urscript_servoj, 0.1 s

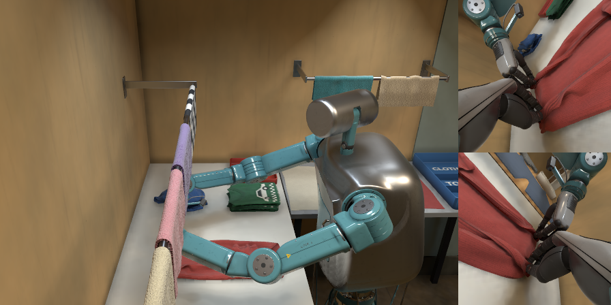R joints 74 6 -48 46 70 -62 -59, 676 -35 33, 21 0 -98, 22 97 5, 0, tips 16 41 123, 21 55 125, 4 54 123. L joints 73 11 -47 50 70 -64 -59, 676 70 34, 21 1 -98, -24 97 -4, 0, tips 15 -43 123, 22 -55 125, 4 -52 124. Torso joints 223. Base. Camera 467 1136 986, 0 -89 -45, -100 0 0
servoj([1.2981, 0.1022, -0.8322, 0.7983, 1.2135, -1.0862, -1.0318]) # right
rq_move(255) # right
set_thumb([0.016, 0.041, 0.123]) # right
set_index([0.021, 0.055, 0.125]) # right
set_middle([0.004, 0.054, 0.123]) # right
servoj([1.2717, 0.1886, -0.8150, 0.8786, 1.2267, -1.1102, -1.0299]) # left
rq_move(255) # left
set_thumb([0.015, -0.043, 0.123]) # left
set_index([0.022, -0.055, 0.125]) # left
set_middle([0.004, -0.052, 0.124]) # left
set_torso([0.223])
set_base([0.000, 0.000, 0.0000])

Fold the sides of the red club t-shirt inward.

servoj([1.2965, 0.0975, -0.8330, 0.7904, 1.2095, -1.0783, -1.0297]) # right
set_thumb([0.017, 0.055, 0.117]) # right
set_index([0.020, 0.044, 0.120]) # right
set_middle([0.004, 0.052, 0.123]) # right
servoj([1.2669, 0.1870, -0.8152, 0.8792, 1.2245, -1.1043, -1.0278]) # left
set_thumb([0.017, -0.058, 0.117]) # left
set_index([0.020, -0.043, 0.120]) # left
set_middle([0.005, -0.048, 0.122]) # left
set_base([0.000, 0.000, -0.0003])
